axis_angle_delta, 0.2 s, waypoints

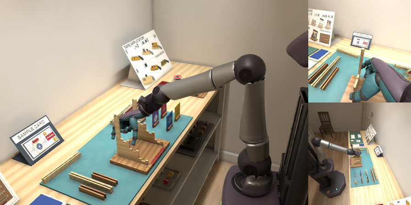R 561 6 115, 11 49 -86, 98 -20 1, 54, tips 15 0 124, 15 94 126, 6 44 74, -10 40 66, -21 39 59. Base. Camera 160 902 796, 25 -84 -47, -96 -27 -2

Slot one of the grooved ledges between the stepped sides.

position: -0.1 -0.5 0.6; gripper: 5.4; thumb: 0.0 -0.1 0.0; index: 0.0 0.0 0.0; middle: 0.0 -0.1 0.1; ring: 0.0 0.0 -0.1; little: 0.0 0.0 0.1
